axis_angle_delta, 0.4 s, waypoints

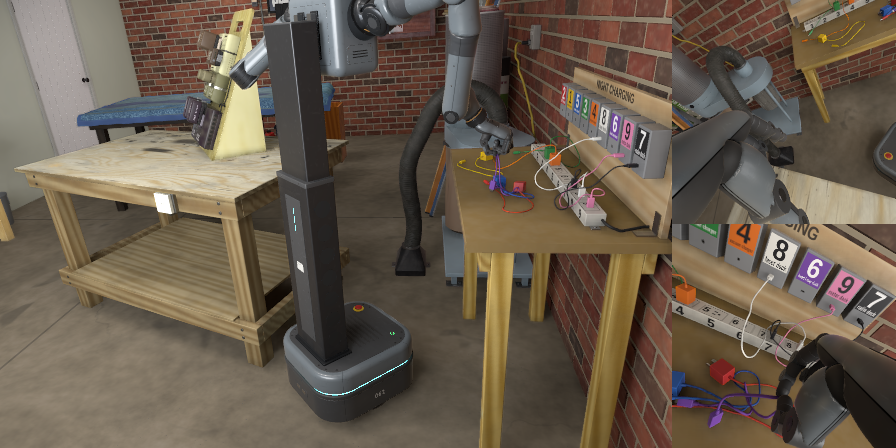R 324 -450 1013, 18 10 -98, 62 -79 4, 0, tips 18 36 107, 24 50 110, 6 45 63, -14 43 56. L 181 521 1202, -21 -4 -98, -92 34 18, 71, tips 17 13 122, 29 -104 124, 6 -44 75, -13 -40 67. Base. Camera -853 -1404 1438, 48 79 -39, 84 -54 -8

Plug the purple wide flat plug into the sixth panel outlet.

right position: -5.0 -2.0 -5.9; rotation: -0.83 -0.54 0.10 14.3; thumb: 0.0 0.7 -0.3; index: -0.1 -0.8 -0.6; middle: 0.0 0.0 0.0; ring: 0.0 -0.1 0.0
left thumb: 0.0 0.0 0.0; index: 0.0 -0.2 0.0; middle: 0.0 0.0 0.0; ring: 0.0 0.0 0.0
